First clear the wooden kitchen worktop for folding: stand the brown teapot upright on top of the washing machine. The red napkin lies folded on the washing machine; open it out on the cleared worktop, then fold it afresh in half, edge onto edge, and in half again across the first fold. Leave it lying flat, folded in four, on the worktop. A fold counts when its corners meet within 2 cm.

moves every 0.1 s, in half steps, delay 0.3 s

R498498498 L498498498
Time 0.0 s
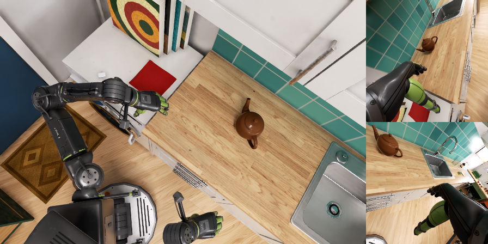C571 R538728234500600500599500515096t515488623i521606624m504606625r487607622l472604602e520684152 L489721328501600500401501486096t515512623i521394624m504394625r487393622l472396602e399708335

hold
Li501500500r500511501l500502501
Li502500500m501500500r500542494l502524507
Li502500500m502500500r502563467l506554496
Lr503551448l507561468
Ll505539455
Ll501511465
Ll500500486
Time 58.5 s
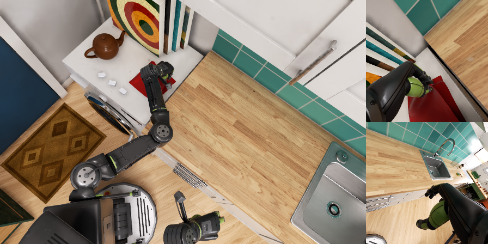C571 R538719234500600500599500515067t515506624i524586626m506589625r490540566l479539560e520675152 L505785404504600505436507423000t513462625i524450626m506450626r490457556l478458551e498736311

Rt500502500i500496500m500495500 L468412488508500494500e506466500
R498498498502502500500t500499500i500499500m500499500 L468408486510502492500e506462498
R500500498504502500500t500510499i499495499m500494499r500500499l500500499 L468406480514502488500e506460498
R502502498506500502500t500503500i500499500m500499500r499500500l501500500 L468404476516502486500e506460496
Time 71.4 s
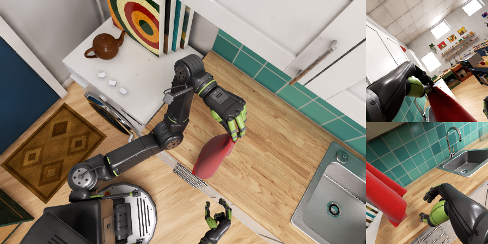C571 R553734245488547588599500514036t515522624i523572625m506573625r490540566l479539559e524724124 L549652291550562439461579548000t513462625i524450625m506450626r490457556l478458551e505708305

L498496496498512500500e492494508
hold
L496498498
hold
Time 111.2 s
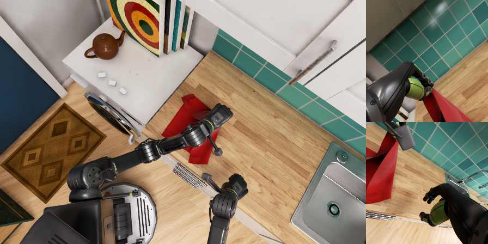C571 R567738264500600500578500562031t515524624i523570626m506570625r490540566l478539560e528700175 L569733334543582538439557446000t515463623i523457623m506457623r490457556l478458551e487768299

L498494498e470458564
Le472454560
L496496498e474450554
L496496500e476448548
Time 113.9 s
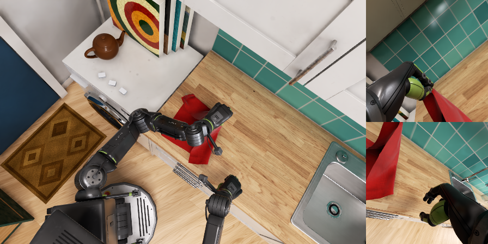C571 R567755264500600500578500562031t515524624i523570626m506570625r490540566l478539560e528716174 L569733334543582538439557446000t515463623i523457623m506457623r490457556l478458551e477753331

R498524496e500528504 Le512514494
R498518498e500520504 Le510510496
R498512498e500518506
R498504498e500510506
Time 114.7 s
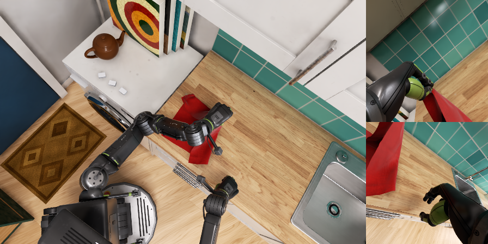C571 R567765264500600500578500562031t515524624i523570626m506570625r490540566l478539560e528728175 L569733334543582538438557446000t515463623i523457623m506457623r490457556l478458551e482758329

R496500498i500498500m500499500
R488504506500496500500t500502500
R478508518502488500500t501508499i500495499m500496499r500500498l500500498
R464516534502478498500t500502500i500498500m500499500r500500499l501500500e496496520
R452522546502472498500t501507499i500495499m500496499r500500498l501500499e492494524
R442526554502468498500t500498501i500501500m500500501r500500501l500500501 L498498498
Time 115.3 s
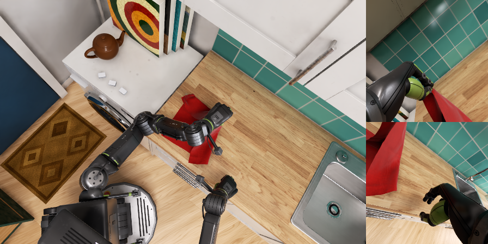C571 R566766265500600500577500564029t515525624i523568626m506569625r490540566l478539560e528728175 L569733334543582538438557446000t515463623i523457623m506457623r490457556l478458551e482758329

R438528558502466498500
R438530560502466500500l500500501
R440530558502466500500
R444532556502470498500
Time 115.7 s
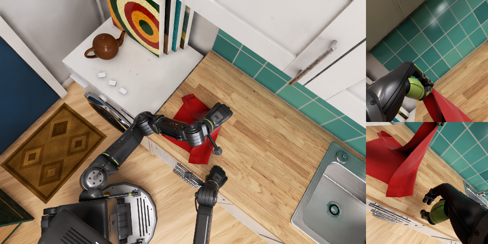C571 R555771277501600501561498579022t515529624i523565625m506566625r490540565l479539559e527729180 L569733334543582538438557446000t515463623i523457623m506457623r490457556l478458551e482758329

R446536550502476500500
R458536538502484500500
R472534524500490500500
R486528510500496500500
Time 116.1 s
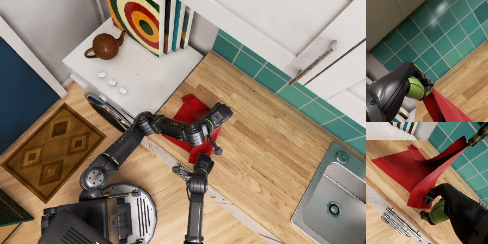C571 R543779290501600502540497592025t515527625i523567625m506567626r490540566l479539560e525734189 L569733334543582538438557446000t515463623i523457623m506457623r490457556l478458551e482758329

R494522500
R498514496
R500508496
hold
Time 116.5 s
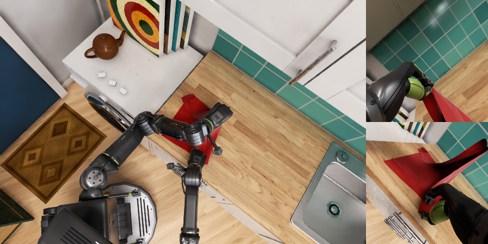C571 R538786295501600502534498594025t515527625i523567625m506567626r490540566l479539560e522739195 L569733334543582538438557446000t515463623i523457623m506457623r490457556l478458551e482758329

R498506498
Rt499499500
hold
Rt500499500
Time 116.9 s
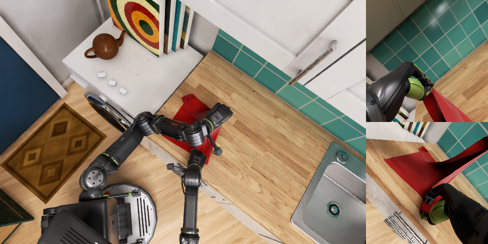C571 R538787295501600503534497594025t515527624i523567625m506567626r490540566l479539560e522740194 L569733334543582538439557446000t515463623i523457623m506457623r490457556l478458551e482758329

Rt500504500i500496500m500494500
hold
Ri500496500m500494499
Rt500505500i500496500m500494500
Rt500506500i500496500m500495500
Ri500496500m500495500
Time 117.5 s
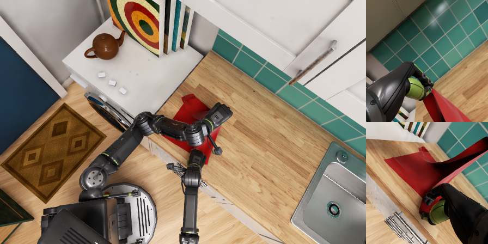C571 R537787295501600503534497594021t515527624i523564625m506563626r490540566l479539560e522740195 L569733334543582538439557446000t515463623i523457623m506457623r490457556l478458551e482758329

Rt500508499i500495500m500494499
Rt500509499i500495500m500495500
Ri500495500m500495500
R500506498t500508499i500495500m500495500
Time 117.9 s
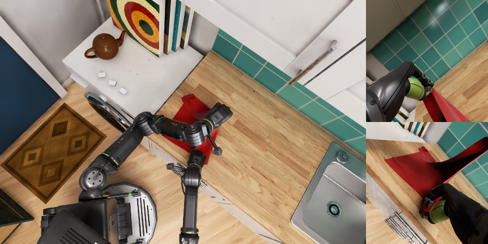C571 R537787295501600502534498594015t515528625i523560625m506556626r490540566l479539560e522740195 L569733334543582538439557446000t515463623i523457623m506457623r490457556l478458551e482758329

Rt501508499i500495500m500495500
Rt501507499i500494499
Rt501507500i500494499
Rt500507499
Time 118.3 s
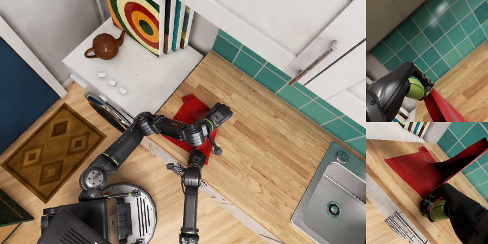C571 R537787295501600502534498594003t514534625i524554626m506550625r490540566l479539560e522740195 L569733334543582538438557446000t515463623i523457623m506457623r490457556l478458551e482758329

Rt500509499
Rt500510499
Rt500508499i499499500m500497499
Rt501513496i498496499m499494497r500500499l500500499
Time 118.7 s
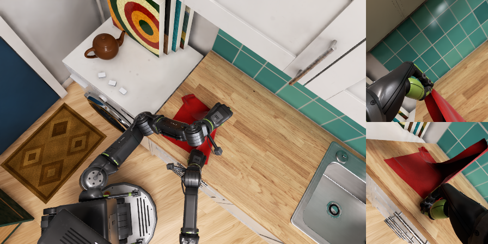C571 R537787295501600503534497594000t515537626i524549625m507549626r490540566l479539560e522740195 L569733334543582538438557446000t515463623i523457623m506457623r490457556l478458551e482758329

Rt502521493i497491497m499491495r500500497l500500497
Rt502526491i497489496m498489494l501500497
Rt502525491r500500497
Rr500500497l501501497
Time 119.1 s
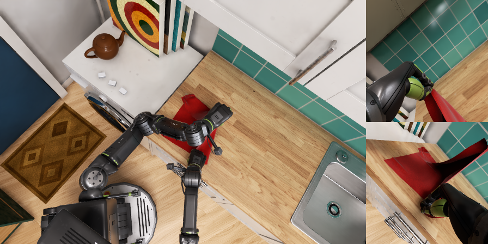C571 R537787295501600503534497594000t515538627i524549625m507549627r490540566l479539560e522740195 L569733334543582538439557446000t515463623i523457623m506457623r490457556l478458551e482758329

hold
Rr500500497l500500498
Rr500500497l500500498
Rl500500498
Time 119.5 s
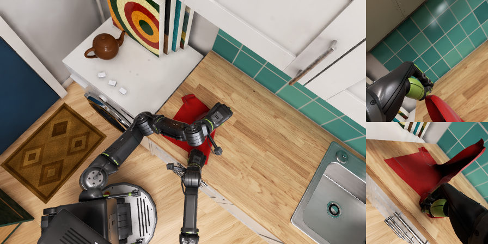C571 R537787295501600503534497594000t514540626i525547625m503547626r490540562l479539556e522740195 L569733334543582538439557446000t515463623i523456623m506458623r490457556l478458551e482758329

Rr500501498l500501498 Li498501499m499499498
Rr499501498
Rl500501499 Lt501489496i499501499m499499499r500500499l500500499
R502500496r500501499l500501499 L502498500t500499500i501497501m500496502r500499498l500499498
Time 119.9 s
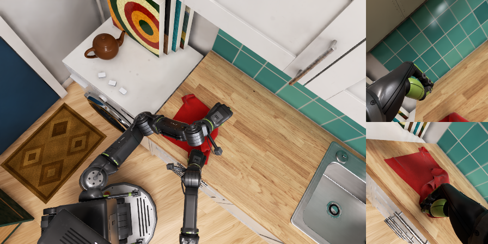C571 R537787295501600503534497594000t514540626i525547625m503547626r491540559l479540553e522740195 L569733334543582538439557446000t515463623i523456623m506458623r490457556l478458551e482758329

R504492494502502498500 L504500502498498498500t500501500i502496501m500496502r500500501l500500501
R510474492502504498500r500502499 L508502506498496496500t500501500i501496501r500501503l501501503
R512458490504506498500 L512502510498496494500r500502504l501502504
R516446486504508498500 L522506514498496492500r500501503
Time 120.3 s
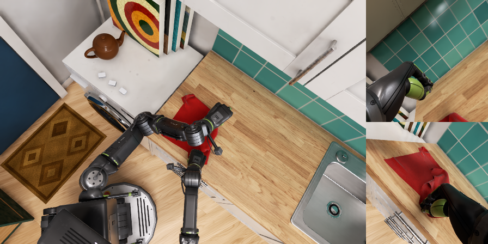C571 R537787295501600502534497594000t515540626i525547625m503547626r490541557l478541552e522740195 L569733334543582538438557446000t515462623i523455624m505455623r490457555l478458550e482758329

R522436482506510498500 L532510520496494490500r500501502
R532428476506514498500 L544516528496492488500t501494498i500499500m500502499l500500501
R540422470506516498500e502446476 L554522534496490486500t502487496i499502499m500505498
R542420468508516496500 L558524536496490484500t502489497r500499498l500499498
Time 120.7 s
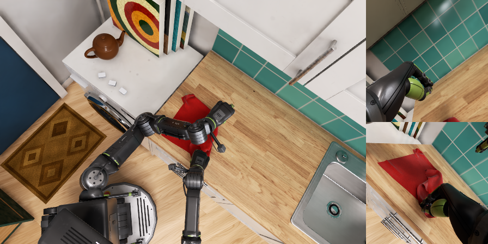C571 R541779293502600505538495592000t514541626i525547625m503547626r490543556l478542551e523736192 L573734337545581537443559443000t514464623i523454624m505452624r490458559l479459553e483759328

R540422470508516496500 L556522534496492484500t501499500i501497501m501500500
R530440476506512498500 L544516526496494488500t501501500i502496501m500499500r500499498
R520460482504508498500 L528508516498496490500r499500500l501500500
R508480490i495491496 L512502508r500501501l501501502
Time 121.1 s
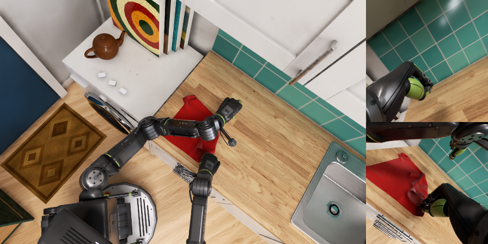C571 R549763288505599510548489587000t514541626i525547625m503547626r490543556l478542551e524725186 L585739345551578537453561437000t514461623i522455624m506453624r490458559l478459554e487761324

R500492496500502498500 Li501497501r500501502
Lt501499500
Li500498500r500500501l500500501
hold
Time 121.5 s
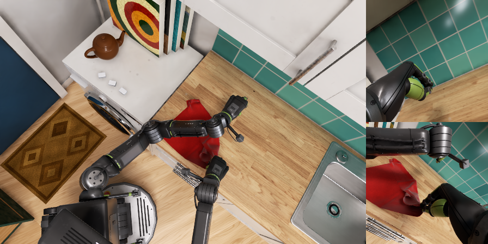C571 R555754284507599512553486583000t514541626i525548625m503547626r490543556l478542551e524721183 L593742349554575537459563434000t514463623i523454624m506452624r490458558l479459553e490762321

hold
hold
Li501497501
hold
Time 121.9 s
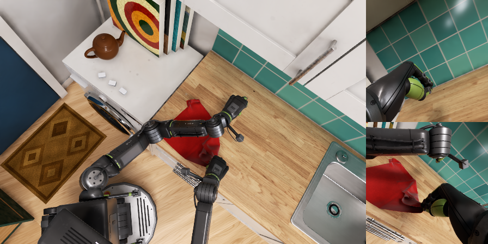C571 R555754285508599512554486583000t513545625i524549625m503545625r490543556l478542551e524721183 L593742349555575537459563434000t514463623i522455624m506452624r490458560l478460554e490762321

hold
R496500494 L496498494500504502500i501496501
R496502492 L492500490500510506500t501501500i501494501m501496501r500500501l501501501
R496506488498502502500 L488504484500518510500t501507501i502487503m501487502r500501503l500500502
R494508484 L486508478500526514500t501512501i502481502m501480501r500502504l500500503
R494510482498502502500 L486512476500530516500t501511501i501479501m500483501l500500503e474496524
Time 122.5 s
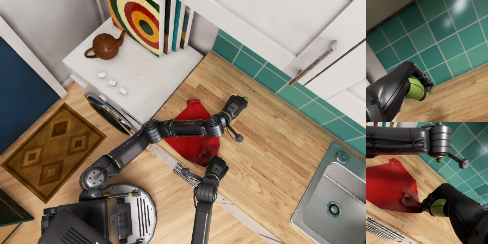C571 R554754284508599512554486583000t513545625i524549625m503545625r490543556l478542551e524721183 L593742349554576536456562435000t514463623i523454624m506452624r490458560l478460554e490762321

R494512482498504502500 L486514474500532516500m500490500r500500502
R492512484498504502500 L484512474500532516500t500503500i500492499r500500502
R492510484498502502500 L484512476500532518500l500500501
R494512482498502502500 L486510476500532518500r500500501
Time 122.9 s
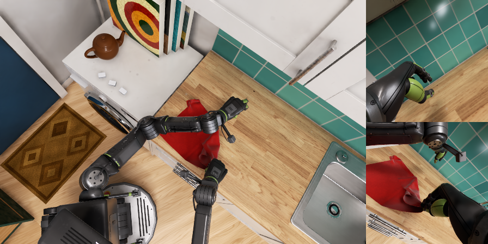C571 R554757281507599510555488582000t513545625i524549625m503545625r490543556l478542551e525721181 L590745344552581526438557446026t515475624i524435626m507432626r490460564l478460558e485762325

R494512482498502502500 L486510474500532518500l500501501
R494512482498502502500 L486512474500532518500
R494510482498504500500 L486512474498532518500
R492510482498504500500 L486514474498532516500
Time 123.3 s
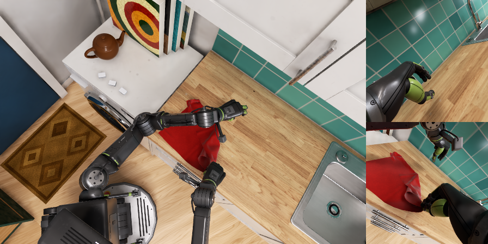C571 R552760278505599509557490581000t513545625i524549625m503545625r490543556l478542551e526722178 L587749338545588515420548464031t515476624i524430626m507430626r490460566l478460559e481760329

R494510482498502502500 L486514472500534516500l501500500
R494510484498502502500 L488516470502534516500
R494510484 L490518468502532514500
R496508486498500500500 L490522466502534514500
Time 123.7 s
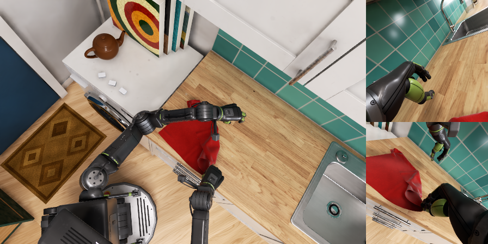C571 R551763275505600507559491580000t513545625i524549625m503545625r490543556l478542551e527722175 L584753333536593505408536486031t515476624i524430626m507430626r490460566l478461560e480759330

R498508486498500502500 L492524466504534514500
R498508486498500502500 L492524464504534512500
R498508486 L492524464502534512500
R496506488 L492524464502534512500
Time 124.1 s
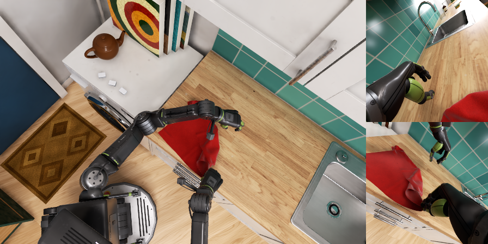C571 R551765272504600505560493580000t513545625i524549625m503545625r490543556l478542551e528723173 L581758326525597499404525511031t515476624i524430626m507430626r490460566l479461560e482758329

R496506488498500500500 L492524464504534512500
R498506486498500502500 L490526464504534512500
R498506486 L490526464504534512500
R496506488 L492524464504532512500
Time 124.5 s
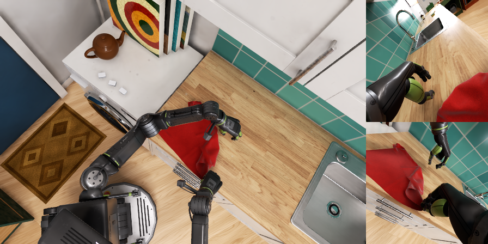C571 R550768269503600505560494580000t513545625i524549625m503545625r490543556l478542551e528724171 L580764319515599497408516537031t515476624i524430626m507430626r490460566l479461560e485758327

R496506488 L492520466504530510500
R498504490498500500500 L494514474502522508500
R498502494 L496508484500514506500
L496504492
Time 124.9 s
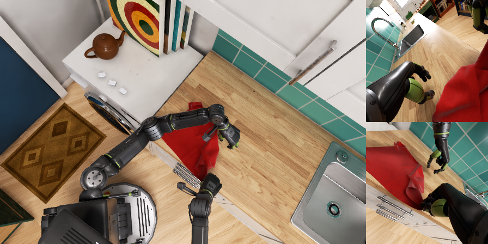C571 R550769267503600504560495580000t513545625i524549625m503545625r490543556l478542551e529725169 L578771311506600498420506559031t515476624i524430626m507430626r490460566l479461560e490757323

hold
R498498496 L498496498502500500500
R498498496 L498496498
L498498496500500500500
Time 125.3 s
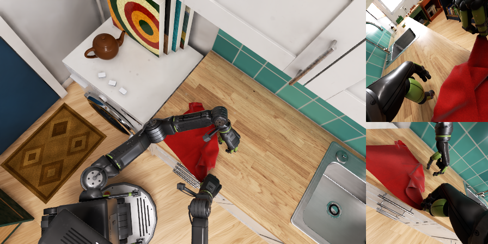C571 R550770266503600503560496580000t513545625i524549625m503545625r490543556l478542551e529725168 L577773308502600498425503566031t515476624i524430626m507430626r490460566l479461560e492756321

L498498498
Le496488506
Le488476516
Le488470518
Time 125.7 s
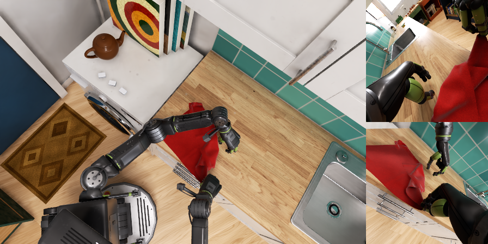C571 R550770266503600503560496580000t513545625i524549625m503545625r490543556l478542551e529725168 L577773308502600498425503567031t515476624i524430626m507430626r490460566l479461560e492756320

L498496498e488468516
Le488468514
Le490468512
Le492472508
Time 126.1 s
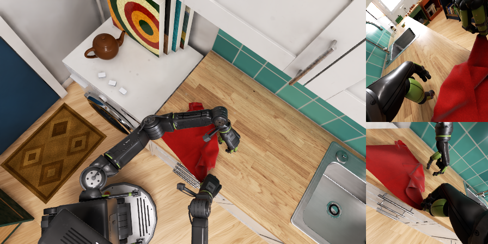C571 R550770266503600503560496580000t513545625i524549625m503545625r490543556l478542551e529725168 L577773308502600498425502567031t515476624i524430626m507430626r490460566l479461560e490752323

L498494498e492468508
Re500502502 L498496498500500498500e492468506
Le492470504
Le496468502
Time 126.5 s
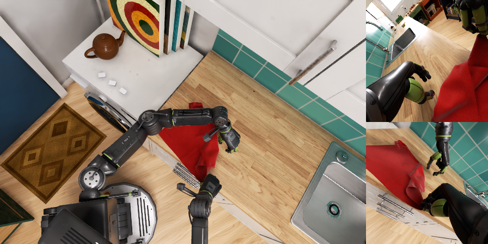C571 R550770266503600503560496580000t513545625i524549625m503545625r490543556l478542551e529725168 L577773308502600498426502567031t515476624i524430626m507430626r490460566l479461560e488745326

L498496498e496468500
L498496498e498468498
Le500468496
Le502468494
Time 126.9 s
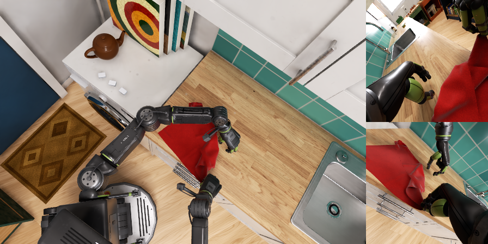C571 R550770266502600503560496580000t513545625i524549625m503545625r490543556l478542551e529725168 L577773308502600498426503567031t515476624i524430626m507430626r490460566l479461560e486738328

L498496498e502468492
Le502470492
L498496496e504472490
Le504470488
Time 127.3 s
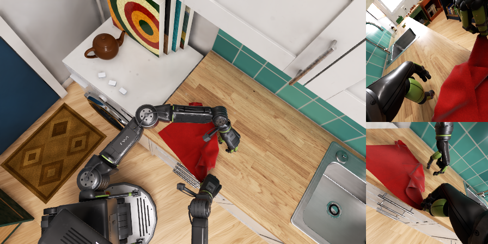C571 R550770266502600503560496580000t513545625i524549625m503545625r490543556l478542551e529725168 L577773308502600498425503567031t515476624i524430626m507430626r490460566l479461560e485730328

Le504478490
L498496498
hold
L498498498
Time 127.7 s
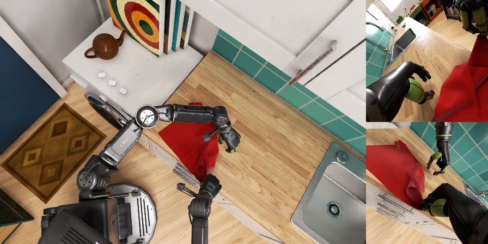C571 R550770266503600503560496580000t513545625i524549625m503545625r490543556l478542551e529725168 L577773308502600498425502566031t515476624i524430626m507430626r490460566l479461560e485723326

hold
hold
L492496500500494500500
L486496504500486500500
L476496510502478500500e466498524
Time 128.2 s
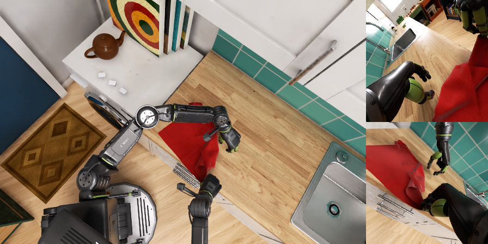C571 R550770266502600503560496580000t513545625i524549625m503545625r490543556l478542551e529725168 L577773309502600498425503567031t515476624i524430626m507430626r490460566l479461560e485722326

L470496512502470500500e454498530
L466496512500466498500e450496530
L464496512500464498500e450498528
L462496514500462500500e452504526
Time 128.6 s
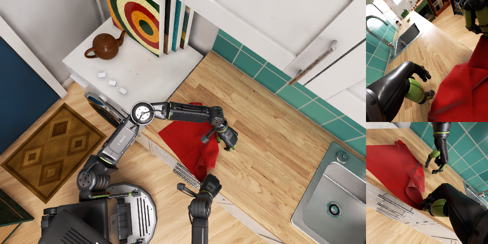C571 R550770266502600503560496580000t513545625i524549625m503545625r490543556l478542551e529725168 L574773310502600499417502556031t515476624i524430626m507430626r490460566l479461560e481721329

L464494514500462500500e456510524
L464496514500462502500e460512520
L464496516500462502500e464508516
L464496516500462500500e464506514
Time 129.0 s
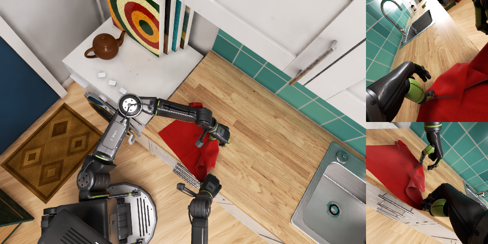C571 R550770266503600503560496580000t513545625i524549625m503545625r490543556l478542551e529725168 L566773314503600499405503531031t515476624i524430626m507430626r490460566l479461560e469721335

L462496514500462500500e466512514
L462496514500462500500e470512512
L464496516500462500500
L466496516500462502500
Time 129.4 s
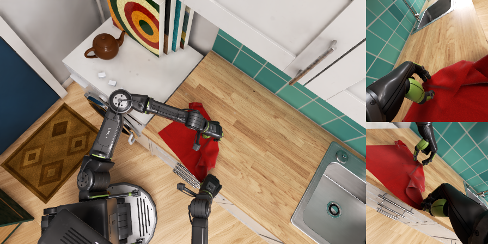C571 R550770266502600503560496580000t513545625i524549625m503545625r490543556l478542551e529725168 L558772318503600500400503503031t515476624i524430626m507430626r490460566l479461560e460722340

L464496514500462502500
L464496514500462500500
L464496514500464500500
L462498512502464502500
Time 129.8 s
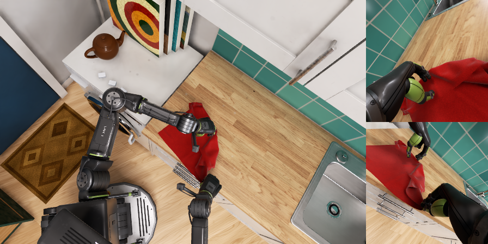C571 R550770266502600503560496580000t513545625i524549625m503545625r490543556l478542551e529725168 L551772322503600500403503474031t515476624i524430626m507430626r490460566l479461560e454724342

L462500508502462502500
L462502502500462500500
L462504498500464500500
L460506496500464502500
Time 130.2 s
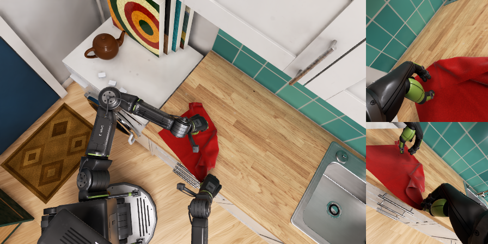C571 R550770266502600503560496580000t513545625i524549625m503545625r490543556l478542551e529725168 L543772326503600502415503448031t515476624i524430626m507430626r490460566l479461560e450726343

L458506496500462502500
L460506496500462500500
L460506494500462500500
L460506494500462502500
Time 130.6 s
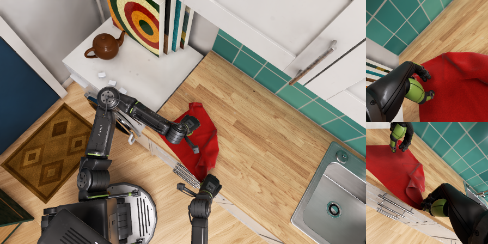C571 R550770266502600503560496580000t513545625i524549625m503545625r490543556l478542551e529725168 L534774326502600502433503426031t515476624i524430626m507430626r490460566l479461560e448727343

L460506494502464502500
L460506494502464502500
L460506494500462500500
L460506496500462500500
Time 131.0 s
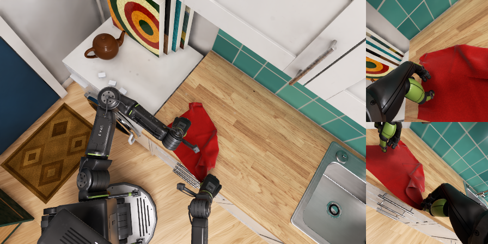C571 R550770266502600503560496580000t513545625i524549625m503545625r490543556l478542551e529725168 L526776326502600502458503409031t515476624i524430626m507430626r490460566l479461560e449727343

L460508496500464502500
L460508494500464502500
L460506494500464500500
L462506496500464500500
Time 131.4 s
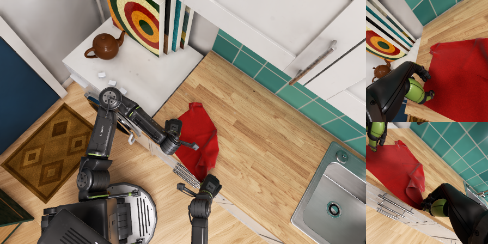C571 R550770266502600503560496580000t513545625i524549625m503545625r490543556l478542551e529725168 L517778326501600503485503401031t515476624i524430626m507430626r490460566l479461560e450727343

L464506496500466502500e502492498
L472502496500476502500e500484496
L482500496500484500500e498488498
L490500496500492500500
